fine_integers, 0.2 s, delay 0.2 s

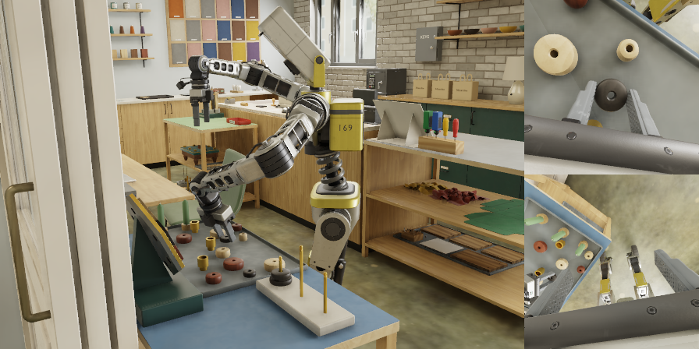R 465 -23 1183, 0 0 -100, 0 -100 0, 110. L 297 308 858, -21 -37 -91, -87 50 0, 42. Base. Camera -126 1788 1417, 19 -95 -23, -98 -19 -3
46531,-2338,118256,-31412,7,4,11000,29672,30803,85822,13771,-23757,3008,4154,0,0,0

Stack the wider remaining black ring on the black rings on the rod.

46500,-2336,118270,-31412,6,-2,11000,24569,37270,88978,13767,-23743,3006,3594,-1,5,3
